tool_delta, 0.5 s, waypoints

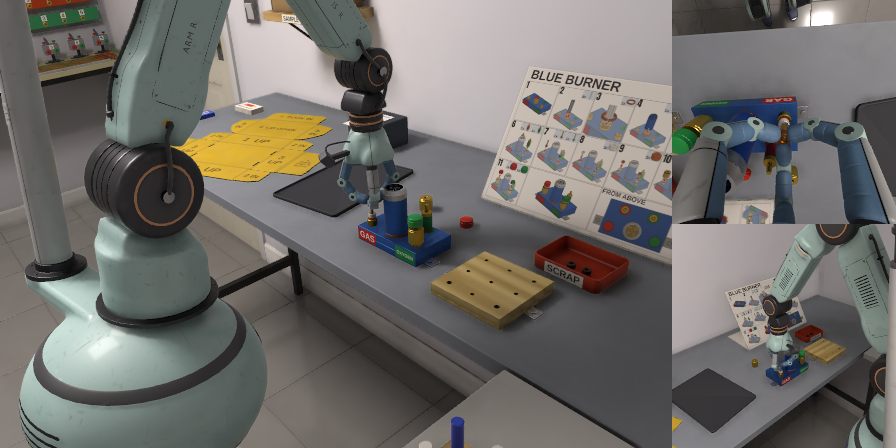R 24 472 968, -1 100 -1, -9 1 100, 9, tips 0 -13 132, 11 6 132, -11 6 132. Base. Camera 1404, -4 46 88, 100 9 0

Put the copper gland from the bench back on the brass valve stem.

R501500520500500500491t500503498i495497497m505498497 B500500500
